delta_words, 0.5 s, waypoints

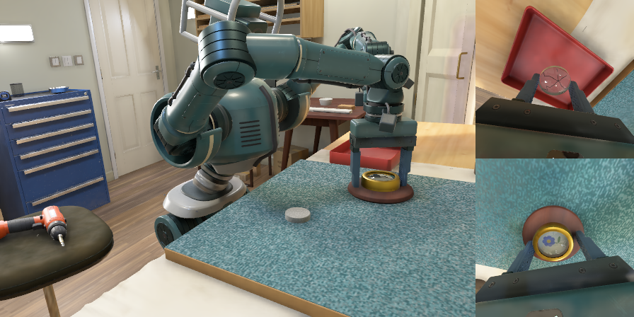R 266 266 661, 0 100 0, -100 0 6, 80. L 351 244 947, 0 100 0, -32 0 -95, 58. Base. Camera 314, -2 30 95, 100 6 0

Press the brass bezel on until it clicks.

R right 1 up 19 away 1 tipaway 0 L right 0 close 5 B500500500
